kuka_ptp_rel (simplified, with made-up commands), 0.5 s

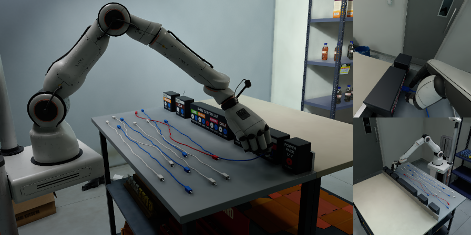R joints 27 35 95 -68 42 120, 657 -409 52, 38 -6 -92, -26 -96 -4, 8, tips 21 46 177, 22 88 178, 9 62 105, -14 58 90, -31 56 81. Torso joints 528. Base. Camera -206 -1062 492, 57 77 -28, 79 -61 -4

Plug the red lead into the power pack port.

PTP_REL {A1 -4.86, A2 -3.22, A3 -0.92, A4 0.73, A5 16.82, A6 2.85}
GRIP(7.1)
SET_index({index_x 0.5, index_y -1.0, index_z 0.0})
SET_ring({ring_x 0.1, ring_y -0.4, ring_z 2.5})
SET_little({little_x -0.3, little_y -0.2, little_z 2.2})
SET_base({forward -0.3, left 0.2, turn_left -0.04})
